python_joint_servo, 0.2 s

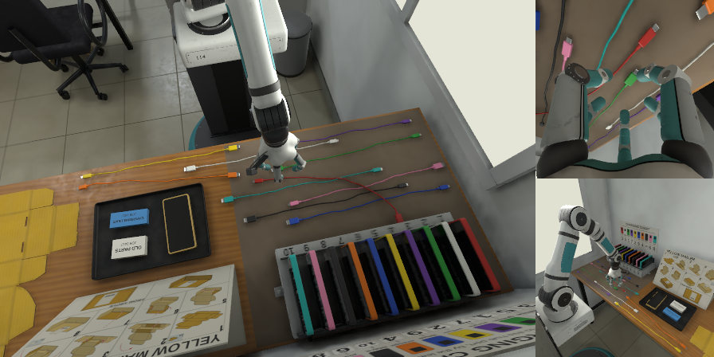R joints -12 26 120 12 33 -161, 503 123 876, 0 12 -99, -95 30 4, 67, tips 0 -42 147, 39 -13 147, 24 33 146, -25 33 147, -39 -13 147. Torso joints 675. Base. Camera 843 25 1599, -38 6 -92, 20 98 -2
arm.servo_j([-0.204, 0.462, 2.086, 0.218, 0.578, -2.808])
arm.gripper.move(0.067)
arm.move_thumb(0.000, -0.042, 0.147)
arm.move_index(0.039, -0.013, 0.147)
arm.move_middle(0.024, 0.033, 0.146)
arm.move_ring(-0.025, 0.033, 0.147)
arm.move_little(-0.039, -0.013, 0.147)
torso.move(0.675)
base.move(0.000, 0.000, 0.000)

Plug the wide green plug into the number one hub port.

arm.servo_j([-0.217, 0.479, 2.089, 0.223, 0.559, -2.815])
arm.move_index(0.040, -0.013, 0.147)
arm.move_middle(0.024, 0.034, 0.146)
arm.move_little(-0.040, -0.012, 0.146)
